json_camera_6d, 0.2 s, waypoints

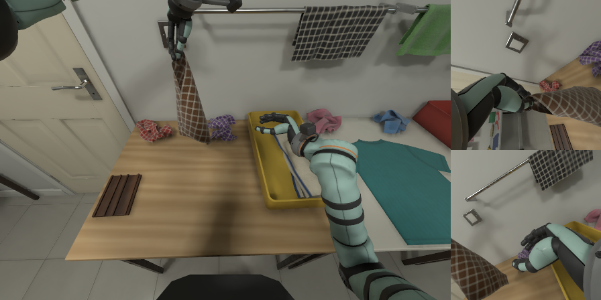R 103 -75 468, -88 -12 46, 41 -68 61, 31, tips 13 17 105, 18 61 106, 3 61 105. L -116 -227 393, -27 75 61, 49 65 -58, 0, tips 14 -39 103, 18 -44 106, 4 -34 103. Base. Head 0 40. Camera 558, 0 -67 -74
{"right": {"position": [0.103, -0.075, 0.468], "rotation": [-0.238, -0.724, -0.648, 0.414, -0.679, 0.606], "gripper": 0.031, "thumb": [0.013, 0.017, 0.105], "index": [0.018, 0.061, 0.106], "middle": [0.003, 0.061, 0.105]}, "left": {"position": [-0.116, -0.227, 0.393], "rotation": [0.831, -0.137, 0.540, 0.487, 0.648, -0.585], "gripper": 0.000, "thumb": [0.014, -0.039, 0.103], "index": [0.018, -0.044, 0.106], "middle": [0.004, -0.034, 0.103]}, "base": [0.000, 0.000, 0.000], "head": [-0.001, 0.701]}

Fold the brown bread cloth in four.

{"right": {"position": [0.103, -0.075, 0.467], "rotation": [-0.239, -0.723, -0.648, 0.414, -0.679, 0.605], "gripper": 0.031, "thumb": [0.012, 0.017, 0.105], "index": [0.018, 0.061, 0.106], "middle": [0.003, 0.062, 0.105]}, "left": {"position": [-0.115, -0.227, 0.392], "rotation": [0.886, -0.058, 0.459, 0.369, 0.687, -0.626], "gripper": 0.000, "thumb": [0.017, -0.068, 0.085], "index": [0.015, -0.018, 0.092], "middle": [0.005, -0.027, 0.097]}, "base": [0.000, 0.000, 0.000], "head": [-0.001, 0.702]}
